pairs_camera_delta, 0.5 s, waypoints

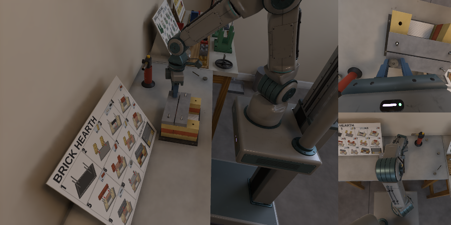R 24 -92 933, -6 73 68, 10 68 -72, 33. Base. Camera 683, 6 -73 -68

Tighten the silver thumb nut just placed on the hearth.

position x=+1 y=-2 z=+1 rotation rx=+1.5 ry=-21.1 rz=-19.7 | base forward=+0 left=+0 turn_left=+0.0
